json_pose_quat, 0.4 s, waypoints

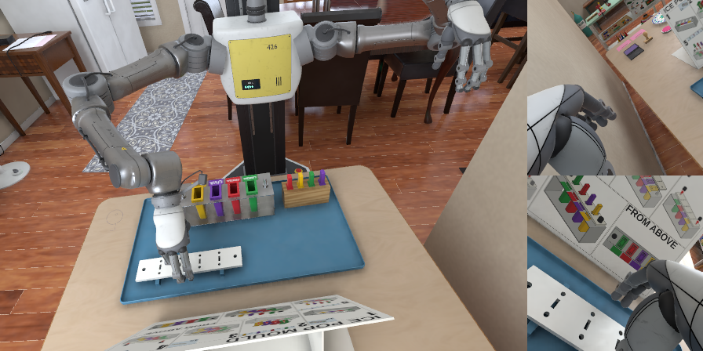R 739 -273 781, 0 0 -100, 100 1 0, 87, tips 10 -1 134, 26 102 136, 7 101 135, -11 43 71. L 539 405 1086, 0 0 -100, -100 0 0, 104, tips 9 10 133, 25 -112 135, 7 -113 135, -11 -113 131. Base. Camera 1146 -93 1403, -73 5 -68, 12 99 -6
{"right": {"position": [0.739, -0.273, 0.781], "rotation": [0.000, 0.705, 0.709, -0.002], "gripper": 0.087, "thumb": [0.010, -0.001, 0.134], "index": [0.026, 0.102, 0.136], "middle": [0.007, 0.101, 0.135], "ring": [-0.011, 0.043, 0.071]}, "left": {"position": [0.539, 0.405, 1.086], "rotation": [0.002, 0.707, -0.707, 0.000], "gripper": 0.104, "thumb": [0.009, 0.010, 0.133], "index": [0.025, -0.112, 0.135], "middle": [0.007, -0.113, 0.135], "ring": [-0.011, -0.113, 0.131]}, "base": [0.000, 0.000, 0.000]}

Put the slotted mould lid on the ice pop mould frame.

{"right": {"position": [0.739, -0.273, 0.757], "rotation": [0.000, 0.707, 0.707, -0.001], "gripper": 0.056, "thumb": [0.013, 0.015, 0.134], "index": [0.026, 0.085, 0.136], "middle": [0.007, 0.083, 0.135]}, "left": {"rotation": [0.001, 0.707, -0.707, 0.000]}}
